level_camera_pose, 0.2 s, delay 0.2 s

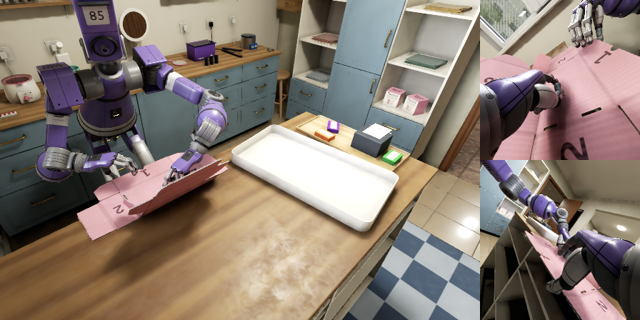R -388 655 785, 61 79 7, 78 -62 10, 65, tips 18 5 124, 21 84 126, 4 85 125, -12 85 122. L -199 688 770, -13 98 -17, 61 21 76, 0, tips 33 -78 94, 27 -109 122, 6 -40 64, -10 -38 59. Base. Camera 685, 2 60 80, 100 -3 0
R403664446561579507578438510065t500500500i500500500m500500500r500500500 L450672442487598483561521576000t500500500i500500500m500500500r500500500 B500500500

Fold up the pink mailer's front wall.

R408653441561579507578438510050t496508500m500500499 L450675443489599487562517577000i501512503
